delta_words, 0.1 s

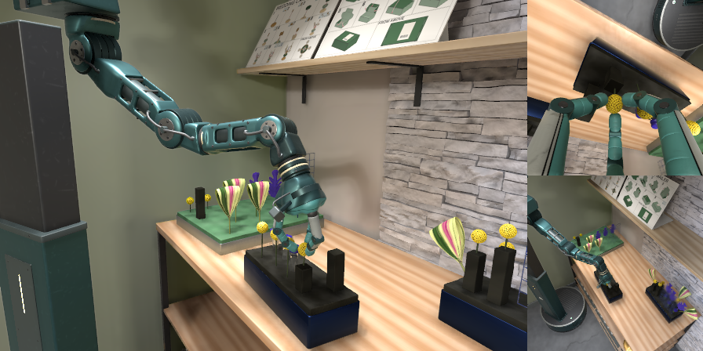R 87 299 708, 11 98 18, -46 -11 88, 25, tips 0 -20 151, 17 10 151, -19 11 151. Base. Camera 489, 0 21 98, 100 -1 0

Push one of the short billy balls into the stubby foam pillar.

R up 22 away 1 tipaway 0 open 19t500489501i510505501m491505501 B500500500
